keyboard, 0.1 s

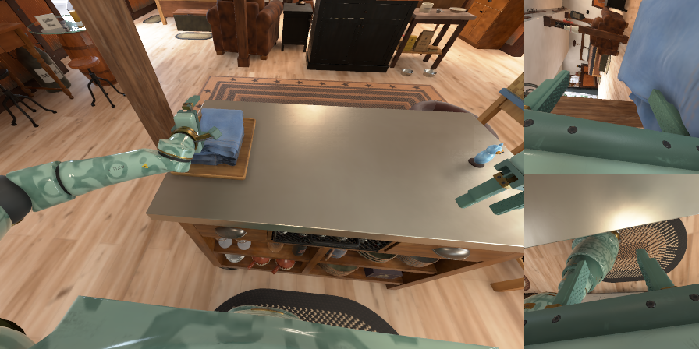R 426 322 182, -18 98 3, 98 18 -10, 66. L -197 357 515, 4 18 98, 0 98 -18, 108. Base. Head 6 52. Camera 1407, 0 78 62, 100 0 0

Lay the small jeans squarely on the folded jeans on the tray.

L> r8
